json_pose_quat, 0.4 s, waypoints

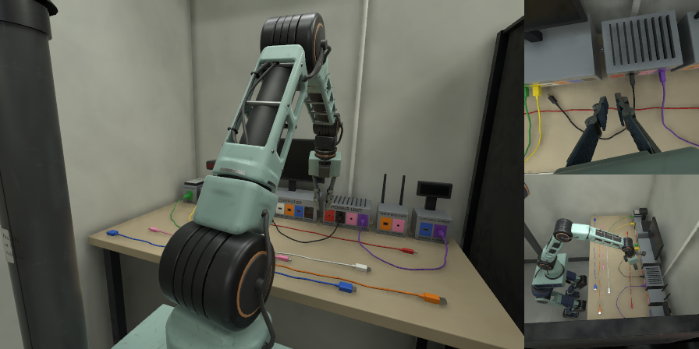R 642 -29 102, 31 4 -95, 14 -99 1, 19. Base. Camera -218 -155 363, 91 37 -19, 38 -92 2
{"arm": {"position": [0.642, -0.029, 0.102], "rotation": [0.007, -0.985, -0.069, -0.157], "gripper": 0.019}, "base": [0.000, 0.000, 0.000]}

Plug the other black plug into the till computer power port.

{"arm": {"position": [0.646, 0.135, 0.080], "rotation": [0.039, -0.944, -0.292, -0.149]}}
